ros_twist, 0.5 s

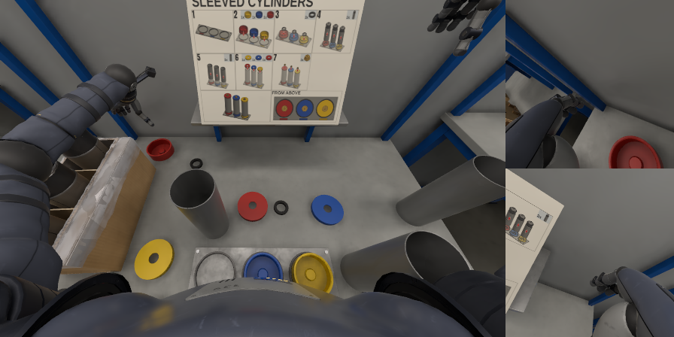R 500 -360 1234, 0 0 -100, 97 -26 0, 96, tips 15 -12 123, 21 106 124, 4 106 125, -13 107 122, -28 104 102. L 675 454 904, -1 -1 -100, -53 -85 1, 96, tips 15 29 113, 22 -123 114, 4 -123 115, -12 -124 110, -29 -120 90. Base. Head 0 55. Camera 122 0 1347, 57 0 -82, 0 -100 0

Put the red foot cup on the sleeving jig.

right_twist: {linear: {x: 0.000, y: 0.000, z: 0.000}, angular: {x: 0.00, y: 0.00, z: 0.00}}
right_gripper: {position: 0.096}
right_thumb: {thumb_x: 0.000, thumb_y: 0.000, thumb_z: 0.000}
right_index: {index_x: 0.000, index_y: 0.000, index_z: 0.000}
right_middle: {middle_x: 0.000, middle_y: 0.000, middle_z: 0.000}
right_ring: {ring_x: 0.000, ring_y: 0.000, ring_z: 0.000}
right_little: {little_x: 0.000, little_y: 0.000, little_z: 0.000}
left_twist: {linear: {x: 0.001, y: -0.002, z: -0.214}, angular: {x: 0.00, y: -0.01, z: 0.34}}
left_gripper: {position: 0.096}
left_thumb: {thumb_x: 0.000, thumb_y: 0.000, thumb_z: 0.000}
left_index: {index_x: 0.000, index_y: 0.000, index_z: 0.000}
left_middle: {middle_x: 0.000, middle_y: 0.000, middle_z: 0.000}
left_ring: {ring_x: 0.000, ring_y: 0.000, ring_z: 0.000}
left_little: {little_x: 0.000, little_y: 0.000, little_z: 0.000}
cmd_vel: {linear: {x: 0.000, y: 0.000}, angular: {z: 0.000}}
head: {pan: 0.00, tilt: 0.00}
